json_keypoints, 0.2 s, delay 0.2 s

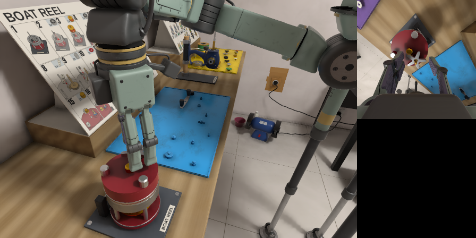R 677 237 147, 0 0 -100, 56 -83 0, 60. Camera 586 512 387, 5 -84 -55, -100 -6 1
{"arm": {"points": [677.4, 237.1, 266.9, 654.5, 270.2, 147.0, 699.4, 204.0, 146.9]}}

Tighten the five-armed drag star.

{"arm": {"points": [677.3, 236.9, 266.9, 667.5, 250.8, 146.9, 686.3, 223.0, 146.9]}}
